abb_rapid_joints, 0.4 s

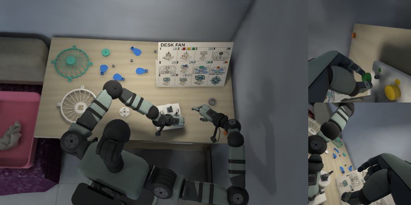R joints 147 77 50 111 39 -44 -97, 440 -239 309, 13 36 -92, 33 86 39, 35, tips 12 7 105, 13 72 105, 5 37 63, -9 33 56. L joints 95 -3 66 96 29 32 -88, 456 -170 59, 45 2 -89, -21 97 -9, 7, tips 12 -25 105, 13 -53 106, 6 -37 56, -8 -35 50. Torso joints 700. Base. Camera -76 -162 1580, 35 10 -93, 40 -92 5
T_ROB_R: MoveAbsJ [147.5,77.4,50.1,110.5,39.2,-43.8,-96.9], vmax, fine, tool0;
T_ROB_R: g_MoveTo 34.9;
T_ROB_R: Set_thumb [12.3,6.8,104.7];
T_ROB_R: Set_index [12.6,71.6,105.1];
T_ROB_R: Set_middle [5.4,36.9,62.5];
T_ROB_R: Set_ring [-8.7,33.4,55.8];
T_ROB_L: MoveAbsJ [94.9,-2.8,65.6,95.8,28.9,32.4,-87.8], vmax, fine, tool0;
T_ROB_L: g_MoveTo 7.4;
T_ROB_L: Set_thumb [12.4,-24.9,104.9];
T_ROB_L: Set_index [12.7,-53.0,105.5];
T_ROB_L: Set_middle [5.8,-36.9,56.1];
T_ROB_L: Set_ring [-8.3,-35.1,49.7];
Set_torso [699.8];
Set_base [0.0,0.0,0.0];

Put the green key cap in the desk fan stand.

T_ROB_R: Set_thumb [12.4,7.4,104.6];
T_ROB_R: Set_index [12.6,72.4,105.7];
T_ROB_R: Set_middle [5.4,36.9,62.6];
T_ROB_R: Set_ring [-8.7,33.9,55.4];
T_ROB_L: MoveAbsJ [93.7,-3.3,64.3,94.8,27.3,32.7,-88.6], vmax, fine, tool0;
T_ROB_L: g_MoveTo 0.0;
T_ROB_L: Set_thumb [13.1,-30.4,103.7];
T_ROB_L: Set_index [13.7,-48.0,104.5];
T_ROB_L: Set_middle [4.9,-36.9,57.1];
T_ROB_L: Set_ring [-8.3,-35.1,50.7];
Set_base [0.0,-0.1,0.0];
